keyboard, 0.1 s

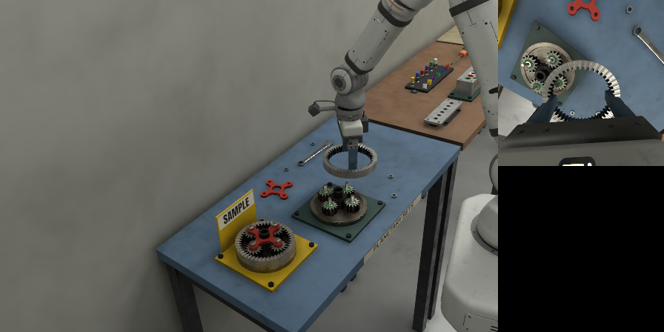R 190 702 1085, 1 100 0, 1 0 100, 91. Base. Camera 814, -6 54 84, 99 11 0

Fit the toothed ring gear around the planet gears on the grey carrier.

> a10 r7 s20 q1 z5
